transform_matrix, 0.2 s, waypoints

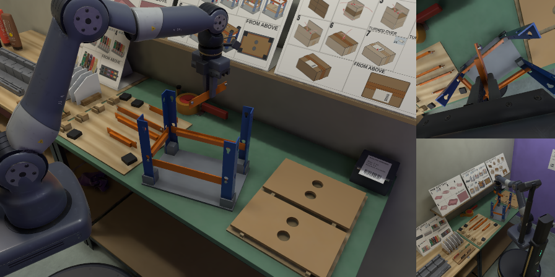R 605 21 304, 0 1 -100, 26 -97 -1, 12. Base. Camera 120 -721 817, 43 66 -62, 85 -53 2
matrix: 0.967 0.256 0.002 0.605 0.256 -0.967 0.009 0.021 0.005 -0.008 -1.000 0.304; gripper: 0.012
base: 0.000 0.000 0.000

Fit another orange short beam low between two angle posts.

matrix: 0.915 0.404 0.000 0.611 0.404 -0.915 0.008 -0.027 0.003 -0.008 -1.000 0.300; gripper: 0.000
